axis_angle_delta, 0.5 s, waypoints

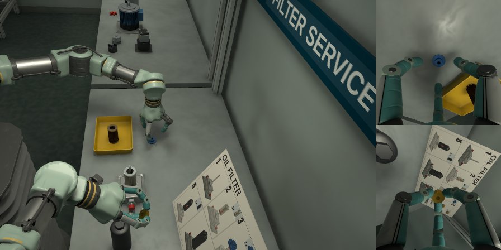R 548 -211 239, 74 0 -67, 67 -12 73, 20, tips 0 -19 145, 16 9 145, -15 8 145. L 624 265 58, 0 0 -100, -39 -92 0, 72, tips 0 44 147, 38 -22 146, -38 -22 147. Base. Camera 521 -607 931, 20 70 -68, 98 -19 10

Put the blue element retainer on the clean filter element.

right position: 0.0 0.0 0.0; rotation: 0.98 0.17 0.09 0.1; gripper: 0.5; thumb: -0.1 1.3 -0.7; index: -1.5 -0.8 -0.8; middle: 1.9 -1.1 -1.2
left position: 0.0 0.0 -4.1; rotation: 0.03 -0.98 0.19 0.1; gripper: 3.8; thumb: 0.0 -1.6 0.0; index: -1.5 0.9 0.0; middle: 1.5 0.9 0.0
